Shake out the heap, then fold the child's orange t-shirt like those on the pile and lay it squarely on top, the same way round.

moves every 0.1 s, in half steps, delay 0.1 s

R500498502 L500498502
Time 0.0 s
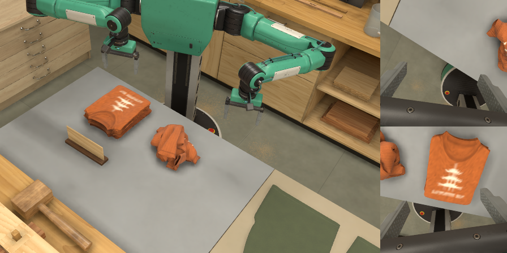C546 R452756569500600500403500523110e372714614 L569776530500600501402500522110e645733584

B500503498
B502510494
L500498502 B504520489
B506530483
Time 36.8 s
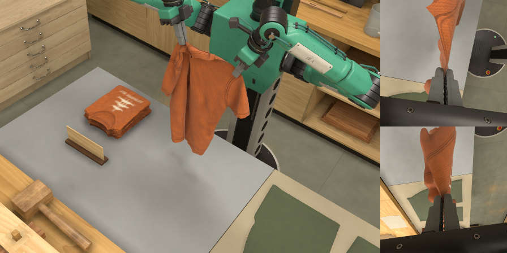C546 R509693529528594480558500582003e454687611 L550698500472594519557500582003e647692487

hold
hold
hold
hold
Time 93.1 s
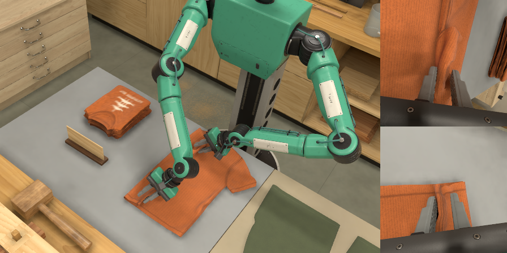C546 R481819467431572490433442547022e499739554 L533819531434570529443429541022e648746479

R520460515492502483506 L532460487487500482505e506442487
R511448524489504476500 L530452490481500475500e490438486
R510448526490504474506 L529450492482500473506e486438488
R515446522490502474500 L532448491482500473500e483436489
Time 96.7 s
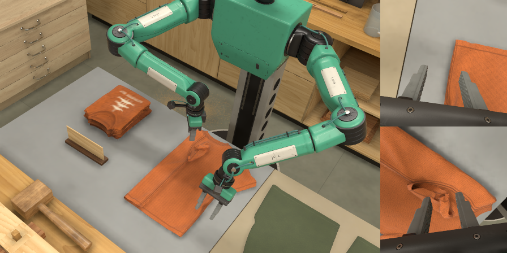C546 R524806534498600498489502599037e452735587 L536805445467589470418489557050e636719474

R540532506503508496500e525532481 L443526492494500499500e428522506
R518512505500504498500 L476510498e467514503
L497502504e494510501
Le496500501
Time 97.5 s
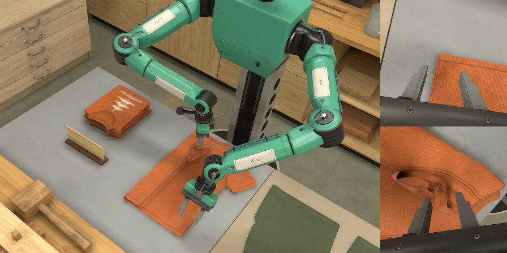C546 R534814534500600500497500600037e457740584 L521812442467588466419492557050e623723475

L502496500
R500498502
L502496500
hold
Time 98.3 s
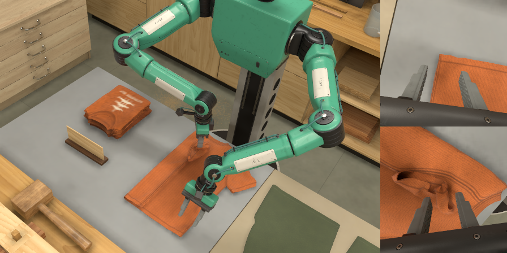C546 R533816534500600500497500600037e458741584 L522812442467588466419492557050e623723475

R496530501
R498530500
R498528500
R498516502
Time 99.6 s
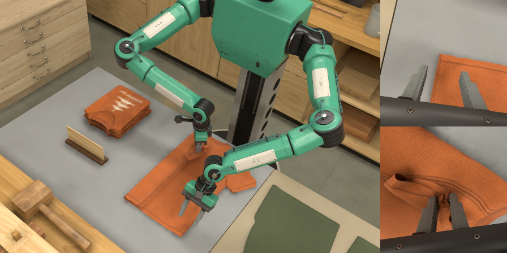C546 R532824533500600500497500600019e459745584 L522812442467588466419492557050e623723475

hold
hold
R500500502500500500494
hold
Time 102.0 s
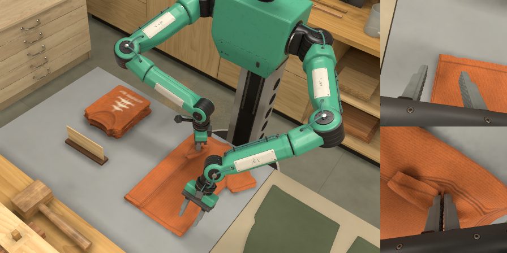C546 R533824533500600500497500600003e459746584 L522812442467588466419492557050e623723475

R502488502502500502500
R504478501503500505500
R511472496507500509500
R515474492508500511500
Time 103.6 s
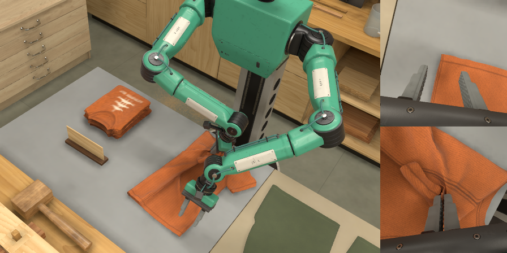C546 R547819525471593520499479598003e487741560 L522812442467588466419492557050e623723475

R504512501505500507500
hold
hold
hold
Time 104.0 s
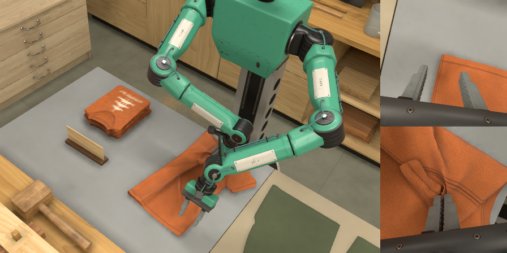C546 R548822524465591524501475597003e493742558 L522812442467588466419492557050e623723475

hold
R495492503498500498500
R491488507497500493500
R484486512494502489500
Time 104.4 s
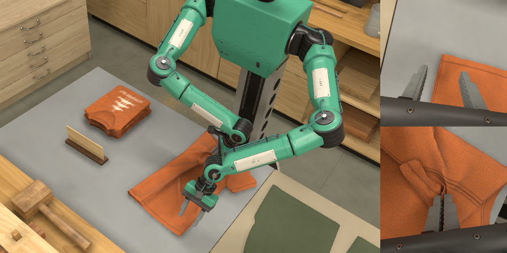C546 R548821525466591523501475597003e492742558 L522812442467588466419492557050e623723475

R480486515492502487500
R473486518490500484500
R469488520490500484500
R465492521490500486500
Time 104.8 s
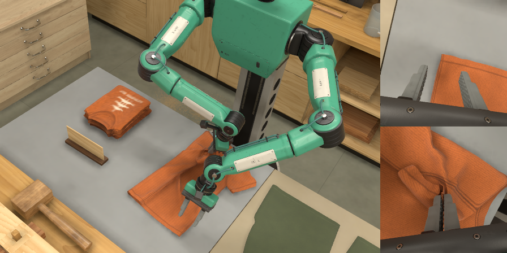C546 R544819527475595518499481598003e481741563 L522812442467588466419492557050e623723475

R464494523490500486500
R464498523490500484500
R467500521490500484500
R471504518490500484500
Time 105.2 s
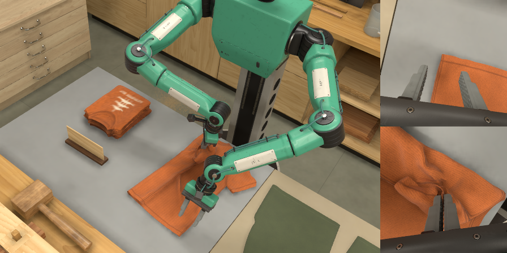C546 R536818531485598511497489599003e468740572 L522812442467588466419492557050e623723475

R476506515488500484500
R482508512488500484500
R489508508490500486500
R495506505
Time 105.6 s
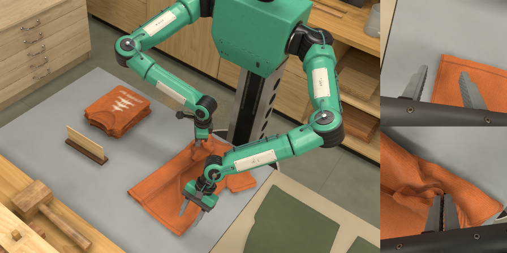C546 R531819534496600503497497600003e459742583 L522812442467588466419492557050e624723475

R497502504498500498500
hold
hold
R502498502
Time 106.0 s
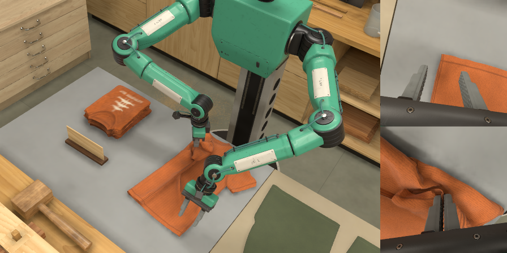C546 R530820534500600501497499600003e456743586 L522812442467588466419492557050e623723475

R500494502498500500500
R497484504496500497500
R491472509495500495500
R484468514493500491500
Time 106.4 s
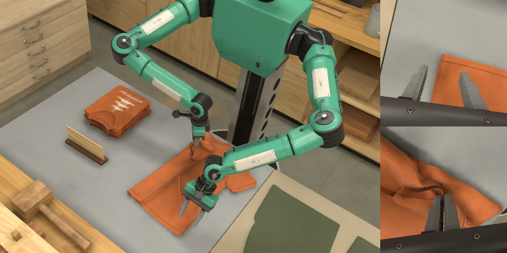C546 R530818535501600499496501600003e456742586 L522812442467588466419492557050e623723475

R475472521490500486500
R468474526488500482500
R461478529488500482500
R455484532488500484500
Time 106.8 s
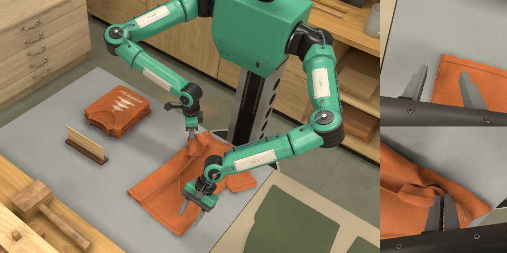C546 R525813538510599493497507600003e448740597 L522812442467588466419492557050e623723475

R452488535488500484500
R450492537488500484500
R450498539488500482500
R450506537488500482500
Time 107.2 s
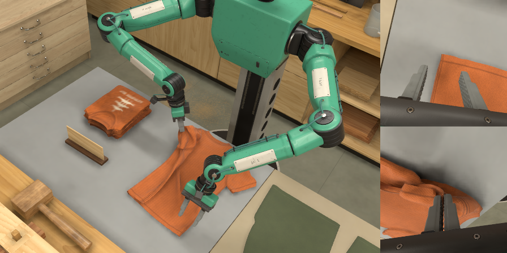C546 R514810546523596484498517598003e439739617 L522812442467588466419492557050e623723475

R452510535488500484500
R457514532488500484500e487494585
R461518529488500484500
R466524523488500484500
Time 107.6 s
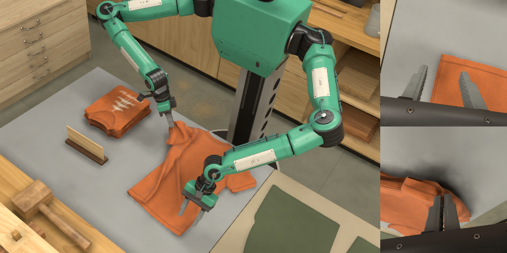C546 R504813553534591476501526597003e434739638 L521812442467588466419492557050e623723475

R473528518488502484500
R484530514488502484500
R491526509490500486500
R495516503493500491500
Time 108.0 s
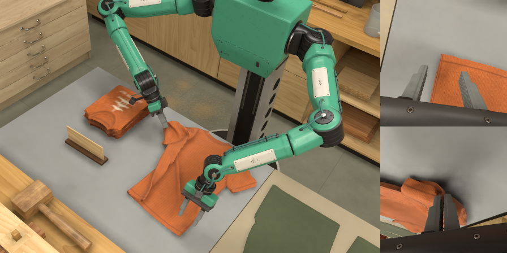C546 R499819557545584468505533594003e434740651 L521812442467588466419492557050e623723475

hold
R502498500500500500500
hold
hold
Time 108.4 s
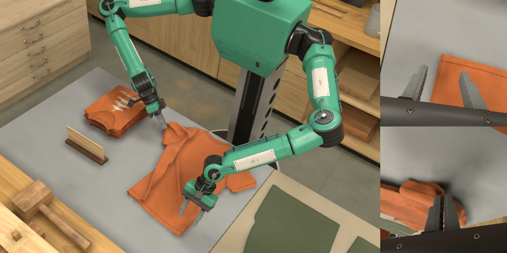C546 R498820557547582467506535594003e435741653 L521812442467588466419492557050e623723475

hold
R499498504507500509500
R497496506513500518500
R495494505515500522500
R493494505515500522500
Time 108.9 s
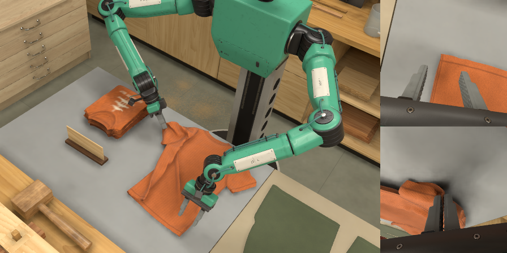C546 R498820557543585469504532595003e435741651 L521812442467588466419492557050e623723475

R491492507517500523500
R489492506515500522500
R487494508513498520500
R484498512512500516500
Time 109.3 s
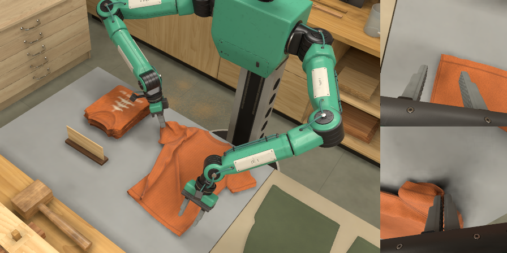C546 R495819558527594481500520598003e434739644 L521812442467588466419492557050e623723475

R482498513510500514500
R480498513508500513500
R480500513508500513500
R482500512508500511500e498486484
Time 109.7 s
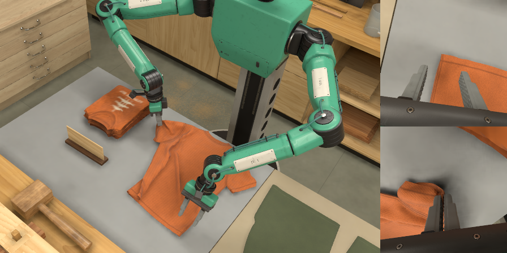C546 R492819560518598487498513599003e434737641 L521812442467588466419492557050e623723475

R489498506507500507500e498488486
hold
hold
hold
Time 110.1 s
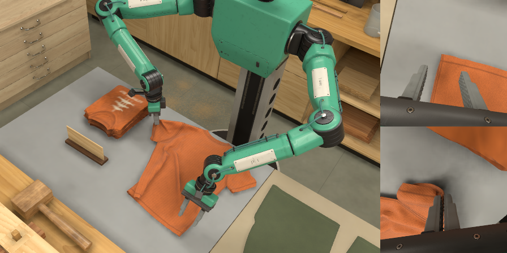C546 R489819562511599492497508600003e434735640 L521812442467588466419492557050e623723475

hold
hold
R504498501
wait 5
L474492524
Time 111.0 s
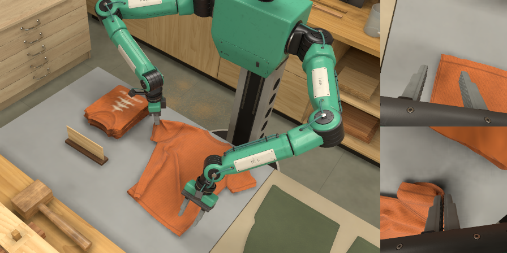C546 R489819562512599492497508600003e434735639 L521812442467588466419492557050e623723475

L446488549498498500497
L430486561496498499500e436500511
L430488561494500499500e429496514
L433486559
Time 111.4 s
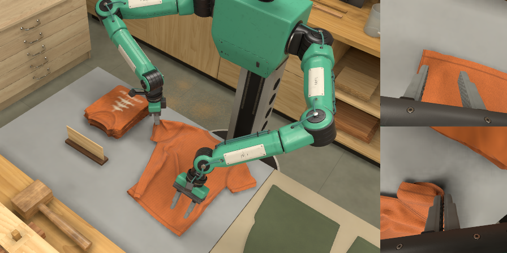C546 R489819562511599492497508600003e434735639 L512810450468588464418493557047e615723476

L433488559496500501497
L435498555496500499500
L433506557494500499500e419510528
L433512555494500499500
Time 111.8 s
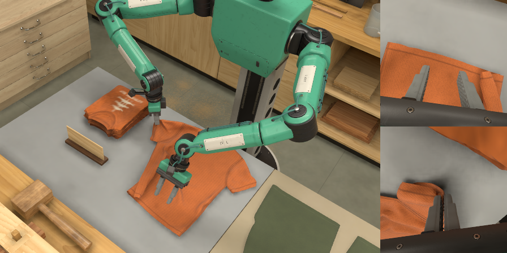C546 R489819562511599492497508600003e434735639 L500808460468587462418495557044e602724480

L433512557494500499497
L435514555494500497500
L440512552494500497500e425522544
L463506533e453512529
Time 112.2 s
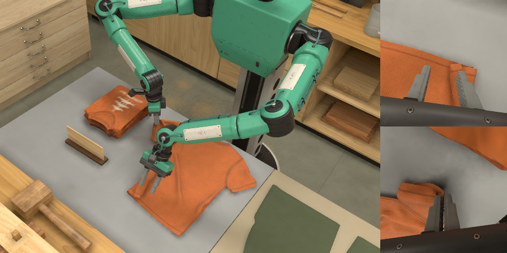C546 R489819562512599492497508600003e434735639 L483812473469585458418499557041e586727487

L488502512e484508512
Le500506502
hold
hold
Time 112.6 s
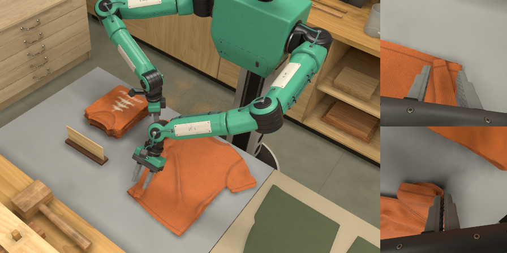C546 R489819562512599492497508600003e434735639 L478813478470585457418500557041e580728490

hold
hold
L504498501
hold
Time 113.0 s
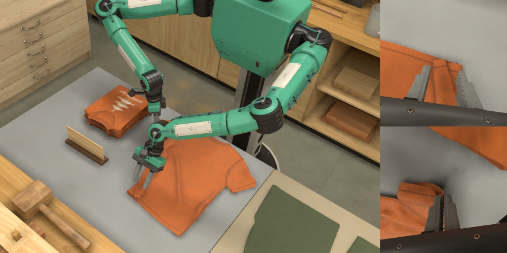C546 R489819562512599492497508600003e434735639 L478813478470585457418500557041e580728490

hold
hold
L500512498501500504500
L499524494503500507500
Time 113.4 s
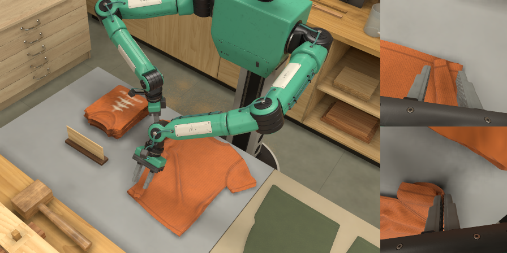C546 R489819562512599492497508600003e434735639 L478813477470585457418500557041e580728490

L501530490505500509500
L499530492507500509500e502524502
L499530492505500509500
L499526494505500507500
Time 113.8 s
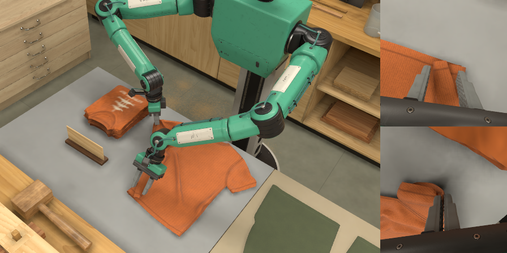C546 R489819562512599492497508600003e434735639 L477820476465585460418493557041e581733490

L503516496503500505500
L502504498
hold
L502498500500500500491
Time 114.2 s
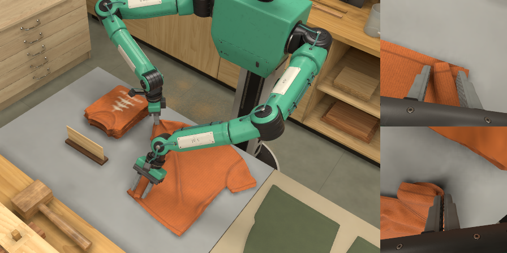C546 R489819562512599492497508600003e434735639 L477823475462584462418490557041e582736490

hold
hold
hold
L504498503500500502490
hold
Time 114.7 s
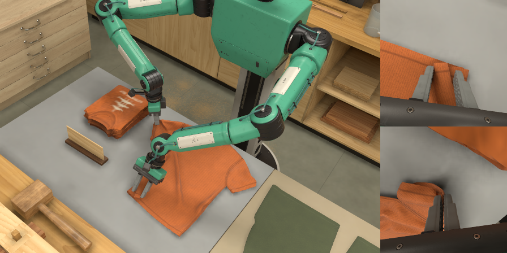C546 R489819562512599492497508600003e434735639 L477823475463584462418490557032e582736491

L504498501500500500500
L502496500500500500497
L502496500
hold
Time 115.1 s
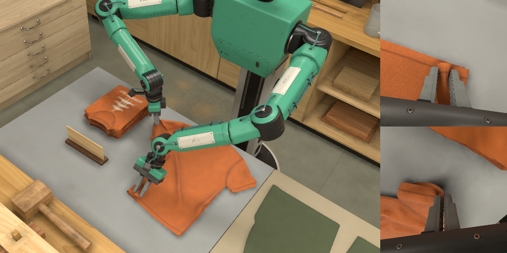C546 R489819562512599492497508600003e434735639 L477823475462584462418489557019e582736490

L504498501500500500492
hold
hold
L502498500
L502498500500500500495
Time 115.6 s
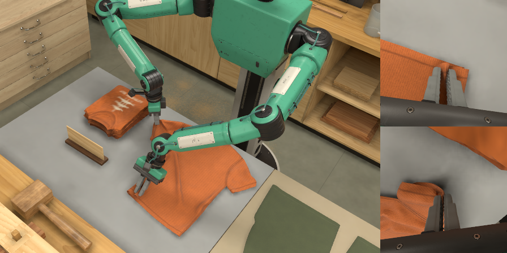C546 R489819562512599492497508600003e434735639 L477823475462584462418489557011e582736490

L502498500500500500495
hold
hold
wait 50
L495480505498500500500
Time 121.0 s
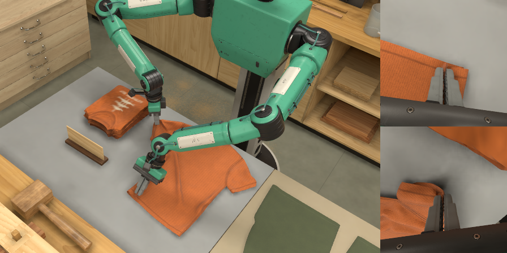C546 R489819562512599492497508600003e434735639 L477823475462584462418490557004e582736490

L485466508494500499500
L476470511492500499500
L472484514492500497500
L468490513492500497500e457500530
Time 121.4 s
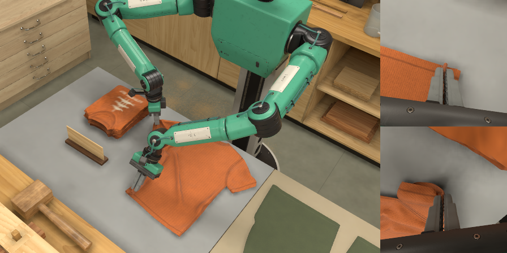C546 R489819562512599492497508600003e434735639 L473818476463583458418493557004e580734492

L468492513492500497500e453500533
L466500513492498499500
L466508511492500499500
L466514511492500499500
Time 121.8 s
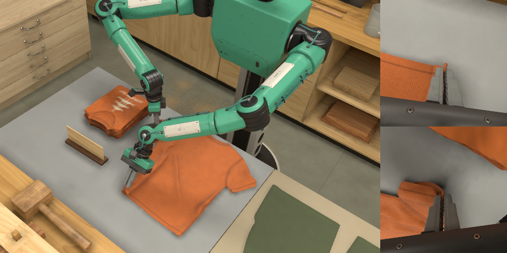C546 R489819562512599492497508600003e434735639 L465818479465581454418497557004e571734498

L468512509494500499500
L481508507
L495500503498500502500
L502496500
